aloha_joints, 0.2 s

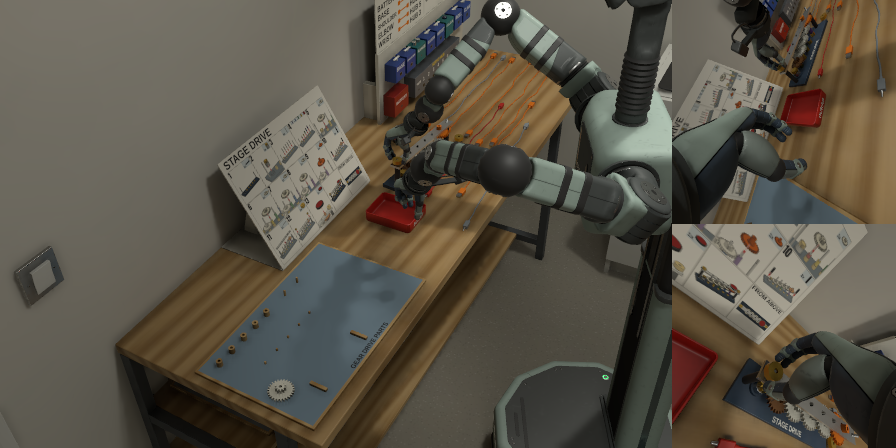R joints 131 26 30 106 57 10 19, 541 -292 102, 0 1 -100, 76 -65 -1, 29, tips 12 18 104, 19 60 105, 6 60 105, -8 34 55. L joints 122 19 54 102 25 -10 -62, 495 -21 137, 0 0 -100, -46 89 0, 36, tips 13 -15 104, 20 -63 105, 6 -64 105, -9 -34 56. Torso joints 745. Base. Camera 450 1387 1203, 13 -78 -62, -99 -11 -7
[2.133, 0.328, 0.949, 1.782, 0.430, -0.169, -1.077, 0.45, 0.013, -0.015, 0.104, 0.020, -0.063, 0.105, 0.006, -0.064, 0.105, -0.009, -0.034, 0.056, 2.280, 0.455, 0.532, 1.843, 0.988, 0.166, 0.338, 0.36, 0.012, 0.018, 0.104, 0.019, 0.060, 0.105, 0.006, 0.060, 0.105, -0.008, 0.034, 0.055, 0.745, 0.000, 0.000, 0.000]

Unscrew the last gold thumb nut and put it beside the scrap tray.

[2.135, 0.329, 0.950, 1.783, 0.431, -0.169, -1.076, 0.45, 0.013, -0.015, 0.104, 0.020, -0.064, 0.105, 0.006, -0.063, 0.105, -0.009, -0.034, 0.055, 2.182, 0.266, 0.563, 1.638, 1.209, -0.088, 0.741, 0.37, 0.012, 0.018, 0.104, 0.019, 0.060, 0.105, 0.006, 0.060, 0.105, -0.008, 0.034, 0.055, 0.745, 0.000, 0.000, 0.000]
